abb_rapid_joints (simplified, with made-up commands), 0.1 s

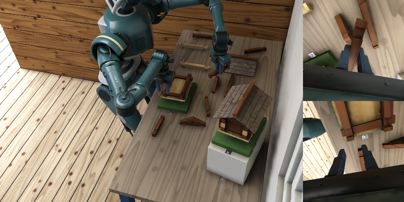R joints 78 47 -80 139 -94 97 -7, 286 -145 139, 0 0 -100, 99 13 0, 36. L joints 98 30 -105 93 -84 78 -58, 484 117 123, 0 0 -100, 87 -50 0, 17. Torso joints 383. Base. Camera 924 -1248 1359, -38 59 -71, 88 47 -8
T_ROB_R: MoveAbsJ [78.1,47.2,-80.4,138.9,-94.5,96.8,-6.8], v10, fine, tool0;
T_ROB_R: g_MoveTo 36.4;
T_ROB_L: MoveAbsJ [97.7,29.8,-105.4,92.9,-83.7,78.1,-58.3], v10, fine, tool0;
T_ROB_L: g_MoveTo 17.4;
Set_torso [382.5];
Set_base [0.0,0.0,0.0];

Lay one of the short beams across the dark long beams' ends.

T_ROB_R: MoveAbsJ [76.7,55.7,-79.9,139.5,-95.7,95.3,-14.4], v400, fine, tool0;
T_ROB_L: MoveAbsJ [98.9,30.3,-104.2,100.3,-83.5,79.2,-61.5], v300, fine, tool0;
T_ROB_L: g_MoveTo 0.4;
Set_base [0.1,0.0,0.0];
